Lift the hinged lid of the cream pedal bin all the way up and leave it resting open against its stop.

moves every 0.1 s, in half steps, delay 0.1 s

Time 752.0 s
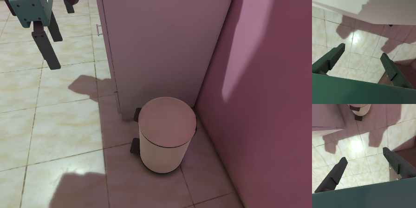C552 R440574347500600500526500404104e351542359 L424582428500600500526500404104e342545465

hold
R502504501498498499500
R506510501497496498500
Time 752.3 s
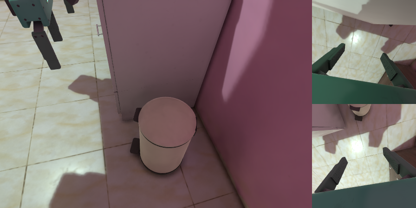C552 R440575347500600500527500404104e351542359 L424582428500600500526500404104e342545465

R514524504496490495500
R522538506494484491500
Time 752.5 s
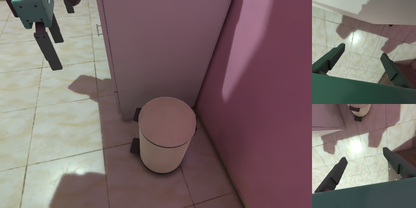C552 R441576347501600499528498404104e351543359 L424582428500600500526500404104e342545465

R532554508490478486500
R540568511486472484500
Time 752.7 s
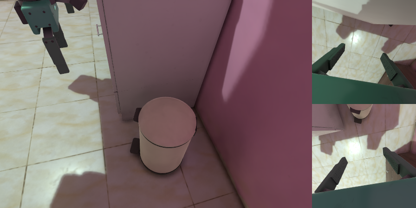C552 R444580348505600496534495406104e352546359 L424582428500600500526500404104e342545465

R545576514483470482500
R547580515484468481500
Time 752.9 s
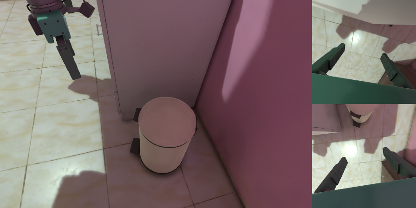C552 R447586349509599493541490409104e351552359 L424582428500600500526500404104e342545465

R547580515484468481500
R547580515484466481500
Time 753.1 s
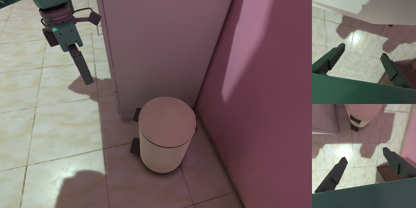C552 R453596351518598488552480417104e350557358 L424582428500600500526500404104e342545465

R548578518482468480500
R548580518482468480500
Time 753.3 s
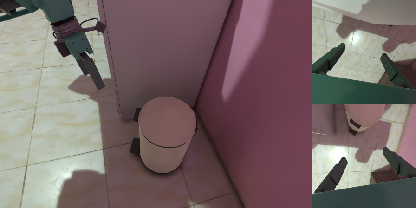C552 R458604352526595485560471425104e348560358 L424582428500600500526500404104e342545465

R548578518484466481500
R548578518484466481500
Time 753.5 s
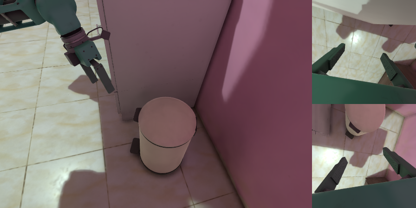C552 R463612354535592482565463434104e347562357 L424582428500600500526500404104e342545465

R548578518485468479500
R548578521485468479500
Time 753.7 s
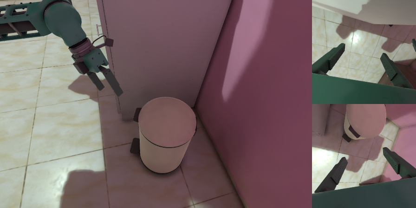C552 R466618355540590481569457442104e347564357 L424582428500600500526500404104e341545465

R547578519484466481500
R547578519484466481500
